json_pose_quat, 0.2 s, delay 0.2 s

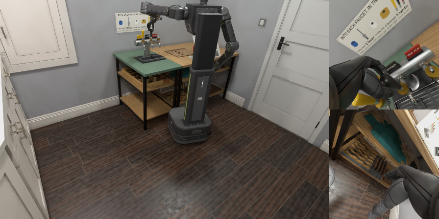R 164 -299 660, -7 -19 -98, 99 13 -10, 81, tips 13 -10 103, 18 89 104, 3 90 105, -11 90 102, -24 88 86. L 569 348 1084, 1 0 -100, -89 -46 -1, 37, tips 13 -14 105, 20 -64 105, 6 -64 105, -8 -34 55, -18 -33 50. Base. Camera -1662 829 1515, 80 -25 -55, -27 -96 5
{"right": {"position": [0.164, -0.299, 0.660], "rotation": [0.034, 0.651, 0.752, -0.094], "gripper": 0.081, "thumb": [0.013, -0.010, 0.103], "index": [0.018, 0.089, 0.104], "middle": [0.003, 0.090, 0.105], "ring": [-0.011, 0.090, 0.102], "little": [-0.024, 0.088, 0.086]}, "left": {"position": [0.569, 0.348, 1.084], "rotation": [0.003, -0.855, 0.519, -0.002], "gripper": 0.037, "thumb": [0.013, -0.014, 0.105], "index": [0.020, -0.064, 0.105], "middle": [0.006, -0.064, 0.105], "ring": [-0.008, -0.034, 0.055], "little": [-0.018, -0.033, 0.050]}, "base": [0.000, 0.000, 0.000]}

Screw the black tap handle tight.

{"left": {"position": [0.568, 0.346, 1.083], "gripper": 0.027, "thumb": [0.013, -0.020, 0.105], "index": [0.020, -0.059, 0.105], "middle": [0.006, -0.059, 0.105], "little": [-0.017, -0.032, 0.050]}}
